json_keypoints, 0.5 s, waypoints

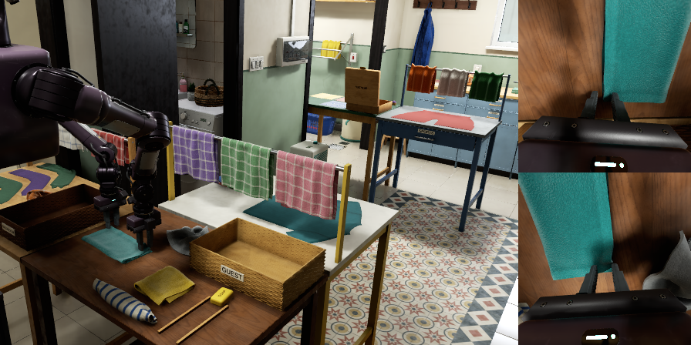R 445 -23 29, -1 0 -100, 100 -9 -1, 26. L 473 206 28, 0 0 -100, -100 10 0, 25. Base. Camera -465 -1200 839, 75 57 -34, 61 -79 3
{"right": {"points": [446.0, -23.6, 148.5, 422.2, -21.0, 28.7, 468.1, -25.3, 28.4]}, "left": {"points": [472.7, 206.1, 147.6, 450.2, 208.1, 27.6, 495.4, 203.7, 27.6]}, "base": [0.0, 0.0, 0.000]}

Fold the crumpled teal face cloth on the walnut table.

{"right": {"points": [447.9, -23.9, 171.6, 422.5, -21.3, 51.8, 471.4, -25.8, 51.4]}, "left": {"points": [466.3, 194.2, 174.6, 442.6, 196.2, 54.6, 490.0, 191.6, 54.6]}, "base": [-0.2, 0.0, 0.000]}
